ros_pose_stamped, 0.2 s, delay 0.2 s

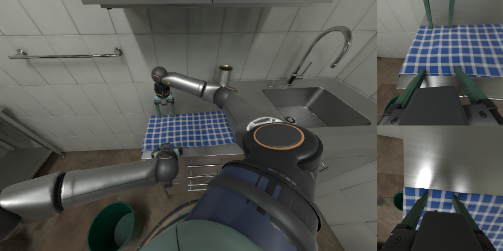R 515 -352 924, 1 -1 -100, -67 -75 0, 63. L 358 -219 926, 58 -44 -69, -59 -81 1, 79. Head -48 48. Camera 92 -58 1399, 45 -50 -74, -74 -67 0
right_pose: {position: {x: 0.5151, y: -0.3519, z: 0.9243}, orientation: {x: 0.934, y: -0.356, z: 0.004, w: 0.002}}
right_gripper: {position: 0.0630}
left_pose: {position: {x: 0.3581, y: -0.2188, z: 0.9263}, orientation: {x: 0.873, y: -0.285, z: 0.374, w: 0.128}}
left_gripper: {position: 0.0793}
head: {pan: -0.839, tilt: 0.839}

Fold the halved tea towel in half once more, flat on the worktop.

right_pose: {position: {x: 0.5153, y: -0.3522, z: 0.9233}, orientation: {x: 0.934, y: -0.356, z: 0.003, w: 0.001}}
left_pose: {position: {x: 0.3571, y: -0.2194, z: 0.9234}, orientation: {x: 0.874, y: -0.286, z: 0.371, w: 0.127}}
left_gripper: {position: 0.0800}
